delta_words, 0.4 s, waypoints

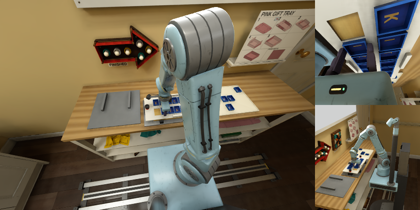R 39 548 394, 0 100 0, -13 0 99, 53. Base. Camera 614, 0 80 60, 100 0 0

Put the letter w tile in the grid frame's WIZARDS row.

R right 21 up 29 away 8 open 4 B500500500
